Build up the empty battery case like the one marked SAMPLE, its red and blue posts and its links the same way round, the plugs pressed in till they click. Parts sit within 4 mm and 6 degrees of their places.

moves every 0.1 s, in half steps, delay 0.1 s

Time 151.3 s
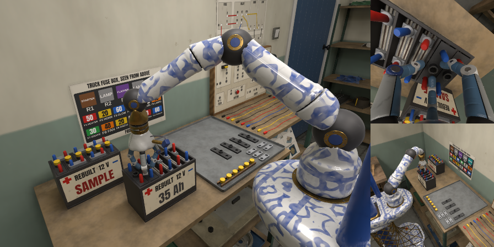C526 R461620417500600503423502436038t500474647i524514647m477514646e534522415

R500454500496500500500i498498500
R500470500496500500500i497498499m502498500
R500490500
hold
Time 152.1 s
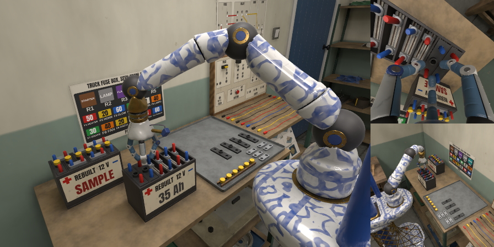C526 R463612418500600500423500436035t500475646i522513646m478512647e538518416

R566498567e550472528
R571498573e555474528
R571498573e554478526
R570500571e550480523
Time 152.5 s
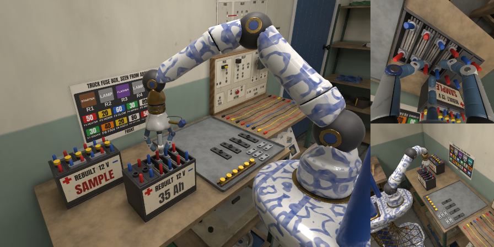C526 R476611432500600500423500436038t500473646i523513646m477513647e549513422

R573500572e549482521
R571500573e549486521
R570502571e547490520
R569510569502500499500e542496520
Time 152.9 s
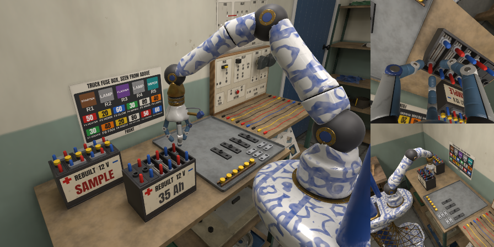C526 R492611448500600500423500436038t500473646i523513646m477513647e560509427

R568520570
R566536567
R562548562
R558556559
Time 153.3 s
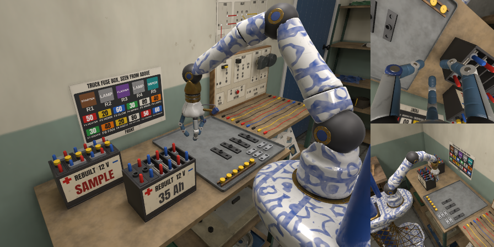C526 R506614461500600500423500436038t500473646i523513646m477513647e569509432

R557562557
R555562558
R555562556
R555560556
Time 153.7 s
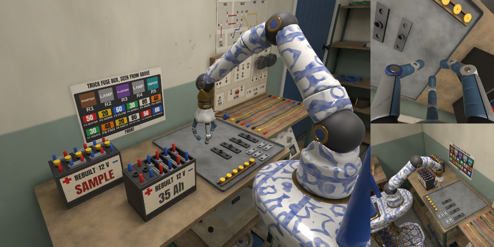C526 R518627474500600500423500436038t500473646i523513646m477513647e573515441

R555560556
R557562557
R555560556
R545548545
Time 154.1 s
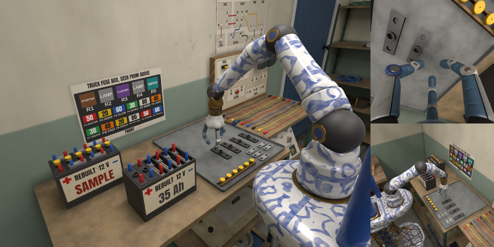C526 R532643488500600500423500436038t500473646i523513646m477513647e578525449

R533536533
R518520516
R507506506
hold
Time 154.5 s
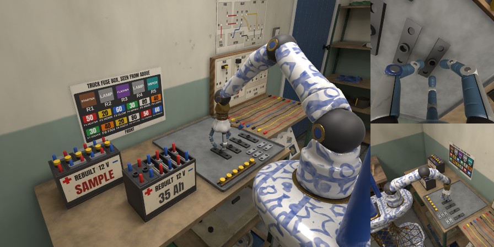C526 R540651495500600500424500436038t500473646i523513646m477513647e581531454

hold
R502516499
R503532497501502502500
R501534497
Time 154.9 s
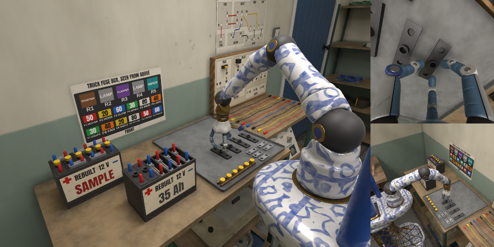C526 R540653495500600500423500436038t500473646i523513646m477513647e581532454

R500526500500500500500
R500514500
hold
hold
Rt500505500i496498500m504497500
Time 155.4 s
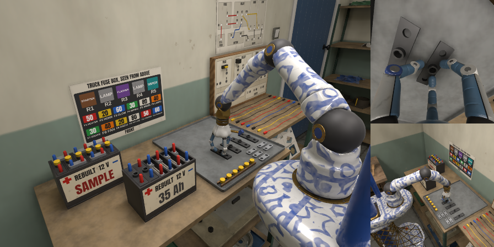C526 R540657495500600500423500436037t500473646i523513646m477513646e580535456

Rt500511500i491495500m509495500
Rt500511500i493497501m510494500
Rt500512500i503502500m510494500
Rt500502499i497499499m503498499
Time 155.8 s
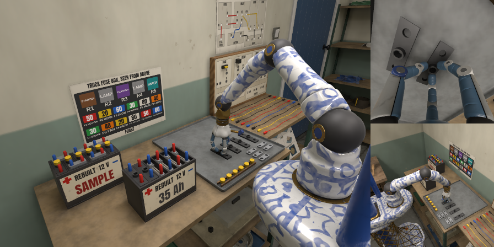C526 R540657495500600500423500436021t500483647i517509646m484509646e580535456

Rt500506496i489494495m509495495
Rt500512493i480489491m515490490
Rt500515492i481489490m517489489
Rt500514493i483490491m516490490
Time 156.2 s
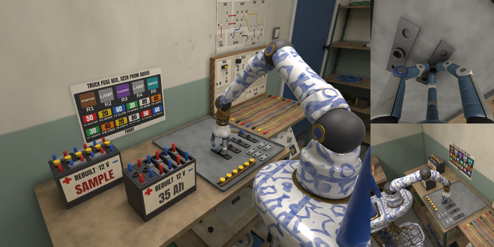C526 R540658495500600500423500436016t500485646i515508645m487507645e580535456

hold
hold
R500496500
R500490500
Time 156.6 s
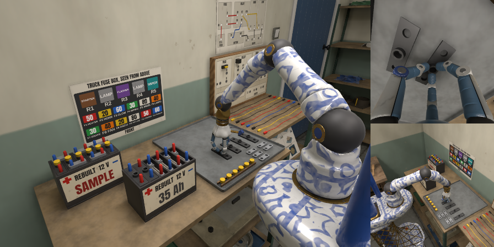C526 R540658495500600500423500436015t500485646i515508645m487506645e580535456

R500482500
R502476499
R502470499
R497458497
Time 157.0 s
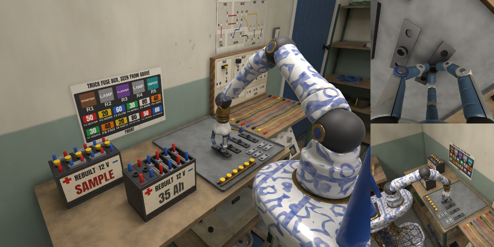C526 R540654495500600500423500436015t500485646i515508645m487506645e580533455

R492444493
R481436478
R462430460
R447432447i484489490
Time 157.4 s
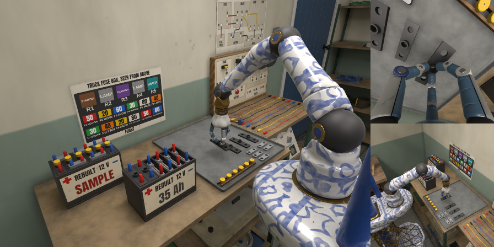C526 R537641492500600501423500436015t500485646i515508645m487506645e581525451

R441436439500500500500
R439440435
R439440435
R438440436501500502500
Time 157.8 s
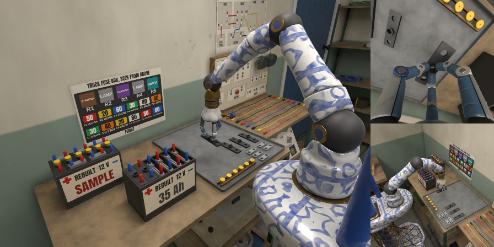C526 R524627479500600502423501436015t500485646i515508645m487506645e576515441

R438440438e486470465
R440444437i484489490m515492491
R437448434
R432456430
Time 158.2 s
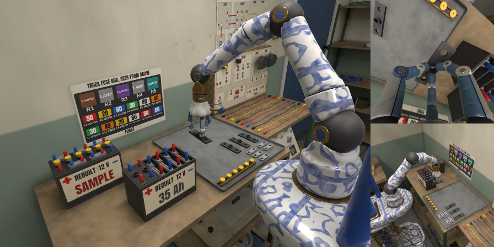C526 R511615465499600503423501436015t500485646i515508645m487506645e572508433

R431466426
R429480427501498502500
R426492426
R426500426
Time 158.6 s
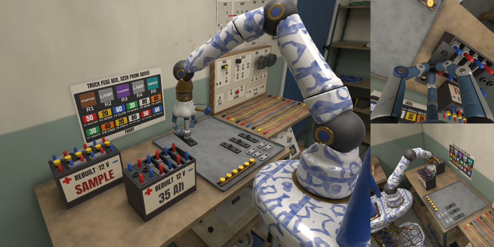C526 R495608449498600503423501436015t500485646i515508645m487506645e565506426

R425502424
R427504423501500502500
R426506422
R435504431501500502500i484488490m514491492
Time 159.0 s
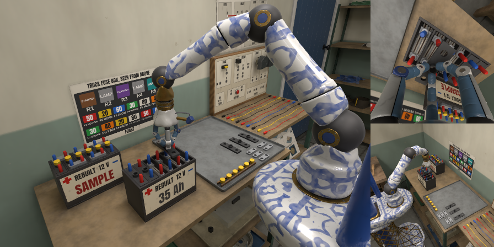C526 R481609435498600504423501436015t500485646i515508645m487506645e553509421

R449504446
R466502465
R484500485
hold
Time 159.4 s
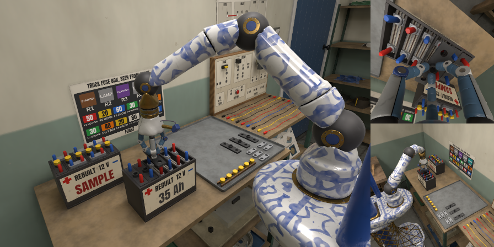C526 R469610422498600504423501436015t500485646i515508645m487506645e544513417

hold
R502500504497492497500
R501502506492484493500
R501506506495488494500
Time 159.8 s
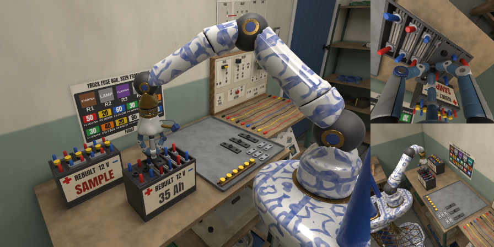C526 R469610423499600502426501433015t500485646i515508645m487506645e544514417

R499510503
R500510500
R500512500t499514492i484487489m514492492
R501514502
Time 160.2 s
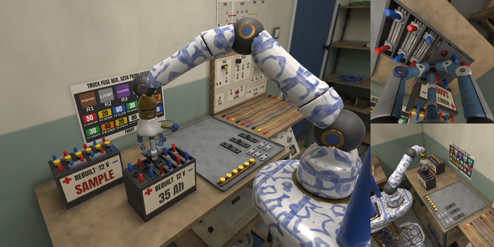C526 R469612423501600501428501430015t500485646i515508645m487506645e542516419

R500512500
R502508499
hold
hold
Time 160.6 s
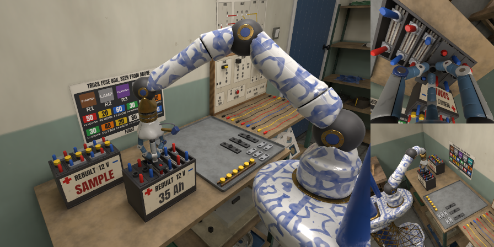C526 R469615423501600501428501430015t500485645i515507645m487506645e542517419

hold
R500512500
R500524500
R500526500
R500522500
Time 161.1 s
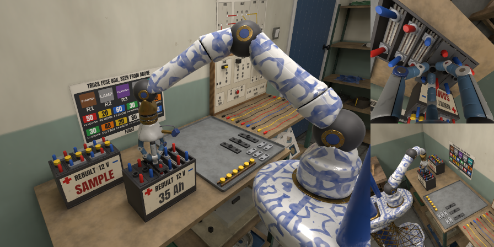C526 R469617423501600501428501430015t500485645i515507645m487506645e541518420

R500518500
R500516500t499514493m513492493
hold
hold
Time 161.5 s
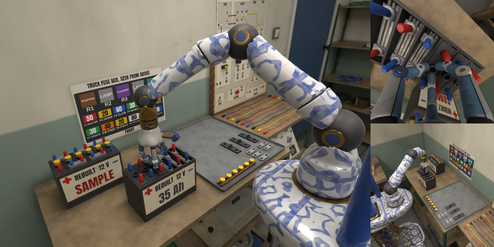C526 R469622423501600501428501430015t500484645i515507645m487506645e539520420

Rt499511495i488491493m510494495
Rt500504499i496497498m503498499
Rt500499500i501500500m499500500
Rt500499500i501501500m499501500
Rt500498500i501500500m498501500
